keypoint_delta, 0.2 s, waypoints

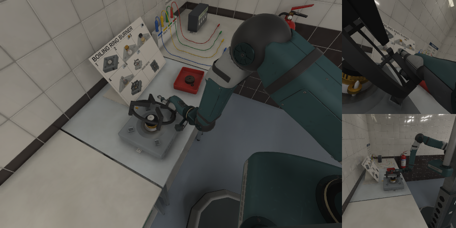R -40 637 483, -54 80 27, -28 -47 84, 0, tips 58 101 77, 22 40 76, 9 42 75. Base. Camera 705, -2 81 58, 100 3 0

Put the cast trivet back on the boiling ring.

R513501511501500502501499502t507494504i501511490m496509494 B501500498
